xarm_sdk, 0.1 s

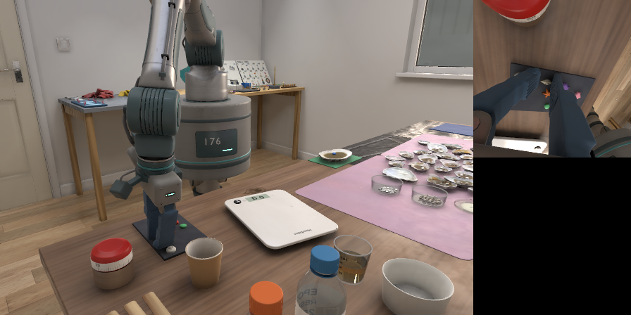R 590 -245 17, -16 -5 -99, -95 -27 17, 22. Base. Camera 1151 -274 346, -90 31 -31, 33 95 0
arm.set_servo_cartesian([589.6, -245.0, 16.8, 170.4, 0.0, -74.0])
arm.set_gripper_position(209)
base.move(0.0, 0.0, 0.0)

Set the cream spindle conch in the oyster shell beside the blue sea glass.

arm.set_servo_cartesian([589.8, -244.6, 15.4, 170.7, -0.1, -74.0])
arm.set_gripper_position(133)
base.move(0.2, 0.1, 0.0)
